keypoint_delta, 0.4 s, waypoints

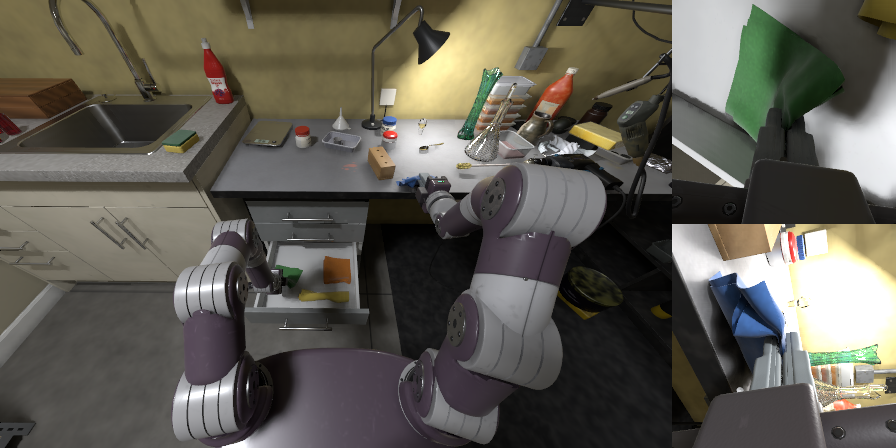R 274 426 574, -1 14 99, 0 -99 14, 6. L -236 879 461, 0 87 49, -1 49 -87, 6. Base. Head 0 48. Camera 1294, 0 74 67, 100 0 0

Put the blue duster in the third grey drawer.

R501502500500491501500502499 L503502496500511474501512484 B500501500 E497499
